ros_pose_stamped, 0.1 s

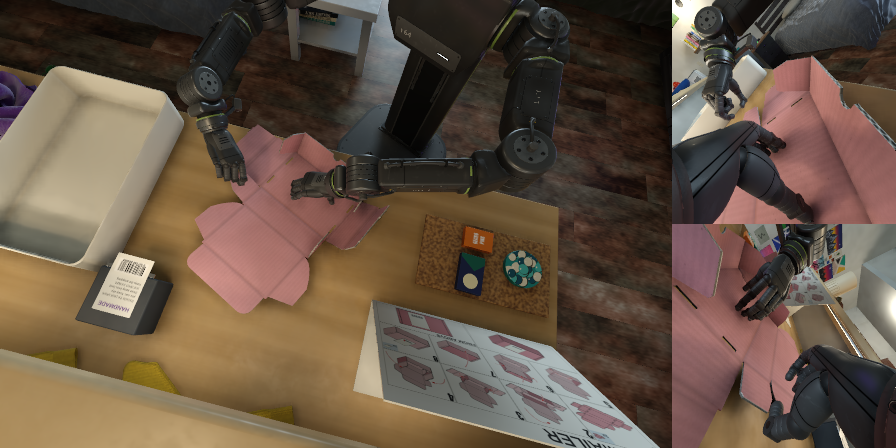R 695 -136 49, 41 17 -90, 17 95 26, 18, tips 15 18 90, 14 61 91, 5 37 62, -8 34 55, -18 33 50. L 587 25 13, 8 1 -100, -31 95 -1, 74, tips 12 5 105, 17 -81 107, 3 -84 105, -11 -85 102, -23 -83 88. Base. Camera 815 219 711, -28 -15 -95, -63 77 6
right_pose: {position: {x: 0.6949, y: -0.1362, z: 0.0486}, orientation: {x: 0.109, y: 0.967, z: 0.111, w: 0.199}}
right_gripper: {position: 0.0183}
right_thumb: {thumb_x: 0.0150, thumb_y: 0.0181, thumb_z: 0.0903}
right_index: {index_x: 0.0137, index_y: 0.0615, index_z: 0.0914}
right_middle: {middle_x: 0.0054, middle_y: 0.0365, middle_z: 0.0620}
right_ring: {ring_x: -0.0082, ring_y: 0.0338, ring_z: 0.0554}
right_little: {little_x: -0.0179, little_y: 0.0327, little_z: 0.0500}
left_pose: {position: {x: 0.5872, y: 0.0246, z: 0.0133}, orientation: {x: -0.159, y: 0.986, z: 0.000, w: 0.039}}
left_gripper: {position: 0.0744}
left_thumb: {thumb_x: 0.0118, thumb_y: 0.0045, thumb_z: 0.1049}
left_index: {index_x: 0.0171, index_y: -0.0810, index_z: 0.1066}
left_middle: {middle_x: 0.0029, middle_y: -0.0838, middle_z: 0.1046}
left_ring: {ring_x: -0.0108, ring_y: -0.0851, ring_z: 0.1020}
left_little: {little_x: -0.0233, little_y: -0.0833, little_z: 0.0883}
base: {forward: 0.0000, left: 0.0000, turn_left: 0.000}

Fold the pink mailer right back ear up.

right_pose: {position: {x: 0.7010, y: -0.1477, z: 0.0117}, orientation: {x: 0.110, y: 0.968, z: 0.111, w: 0.198}}
right_gripper: {position: 0.0192}
right_thumb: {thumb_x: 0.0140, thumb_y: 0.0176, thumb_z: 0.0904}
right_index: {index_x: 0.0138, index_y: 0.0616, index_z: 0.0917}
right_middle: {middle_x: 0.0049, middle_y: 0.0365, middle_z: 0.0623}
right_ring: {ring_x: -0.0087, ring_y: 0.0338, ring_z: 0.0554}
right_little: {little_x: -0.0174, little_y: 0.0326, little_z: 0.0500}
left_pose: {position: {x: 0.5871, y: 0.0263, z: 0.0026}, orientation: {x: -0.157, y: 0.987, z: 0.007, w: 0.035}}
left_gripper: {position: 0.0592}
left_thumb: {thumb_x: 0.0128, thumb_y: -0.0035, thumb_z: 0.1060}
left_index: {index_x: 0.0170, index_y: -0.0799, index_z: 0.1066}
left_middle: {middle_x: 0.0038, middle_y: -0.0813, middle_z: 0.1056}
left_ring: {ring_x: -0.0109, ring_y: -0.0847, ring_z: 0.1016}
left_little: {little_x: -0.0231, little_y: -0.0841, little_z: 0.0872}
